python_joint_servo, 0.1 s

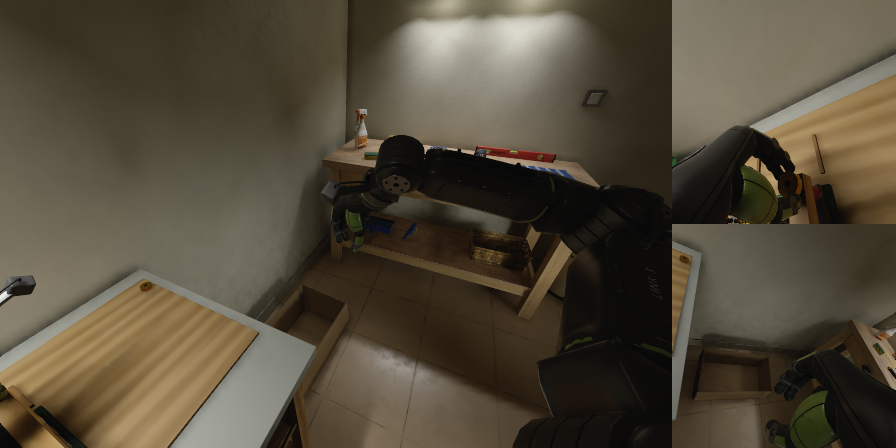R joints 110 69 -92 119 76 -77 51, 467 -286 262, -1 0 -100, 100 0 -1, 30, tips 15 24 124, 24 69 125, 6 69 125, -10 40 66, -21 39 59. L joints 106 48 -119 93 63 -78 103, 562 345 127, -1 -2 -100, -61 -79 2, 21, tips 15 -27 125, 24 -64 125, 6 -63 125, -10 -43 56, -22 -42 51. Torso joints 446. Base. Camera 101 -46 586, 73 -42 -54, -50 -87 0
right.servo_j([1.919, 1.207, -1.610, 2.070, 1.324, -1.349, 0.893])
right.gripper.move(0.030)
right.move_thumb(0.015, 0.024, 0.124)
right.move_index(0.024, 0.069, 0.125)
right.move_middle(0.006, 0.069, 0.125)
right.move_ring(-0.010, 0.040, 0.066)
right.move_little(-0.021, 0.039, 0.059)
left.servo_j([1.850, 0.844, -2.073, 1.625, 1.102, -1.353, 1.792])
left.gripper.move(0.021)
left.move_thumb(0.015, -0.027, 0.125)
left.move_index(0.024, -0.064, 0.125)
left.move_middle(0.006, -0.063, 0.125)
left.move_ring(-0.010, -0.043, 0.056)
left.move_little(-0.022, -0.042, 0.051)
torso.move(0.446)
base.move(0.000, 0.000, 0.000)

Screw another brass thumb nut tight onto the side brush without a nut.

right.servo_j([1.920, 1.207, -1.610, 2.071, 1.324, -1.350, 0.895])
right.move_thumb(0.015, 0.025, 0.124)
left.servo_j([1.854, 0.860, -2.074, 1.639, 1.095, -1.357, 1.793])
left.gripper.move(0.007)
left.move_thumb(0.013, -0.043, 0.120)
left.move_index(0.023, -0.059, 0.124)
left.move_middle(0.006, -0.057, 0.123)
left.move_ring(-0.010, -0.043, 0.055)
left.move_little(-0.021, -0.042, 0.051)
